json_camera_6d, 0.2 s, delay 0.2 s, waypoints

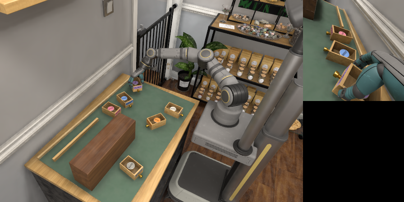R -90 -95 1363, 1 86 52, -94 18 -28, 53, tips 13 6 105, 18 71 105, 3 72 105. Base. Camera 939, 7 -73 -68
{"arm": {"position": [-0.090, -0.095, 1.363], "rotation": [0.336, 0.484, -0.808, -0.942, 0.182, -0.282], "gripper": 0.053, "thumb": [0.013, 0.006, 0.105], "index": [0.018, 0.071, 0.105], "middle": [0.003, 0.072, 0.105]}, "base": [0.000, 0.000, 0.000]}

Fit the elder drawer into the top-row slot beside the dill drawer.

{"arm": {"position": [-0.093, -0.120, 1.347], "rotation": [0.012, 0.505, -0.863, -0.998, -0.050, -0.043], "gripper": 0.038, "thumb": [0.014, 0.029, 0.102], "index": [0.017, 0.055, 0.103], "middle": [0.003, 0.063, 0.104]}, "base": [0.000, -0.001, 0.000]}
